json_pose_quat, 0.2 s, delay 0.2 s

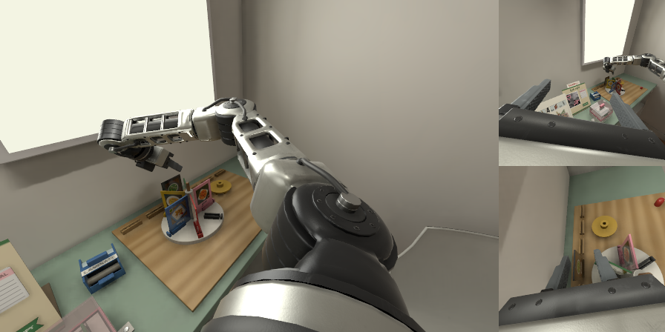R 497 -525 173, -4 -69 -73, -99 9 -4, 44. L 304 240 439, 60 -79 -11, -79 -57 -22, 110. Base. Head -70 28. Camera 70 -86 473, 29 -83 -47, -94 -33 0
{"right": {"position": [0.497, -0.525, 0.173], "rotation": [0.261, 0.620, -0.692, 0.262], "gripper": 0.044}, "left": {"position": [0.304, 0.240, 0.439], "rotation": [0.228, 0.626, -0.403, 0.627], "gripper": 0.110}, "base": [0.000, 0.000, 0.000], "head": [-1.229, 0.494]}

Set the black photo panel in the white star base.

{"right": {"position": [0.521, -0.532, 0.147], "rotation": [0.270, 0.562, -0.745, 0.238]}, "left": {"rotation": [0.229, 0.625, -0.404, 0.627]}, "head": [-1.227, 0.495]}
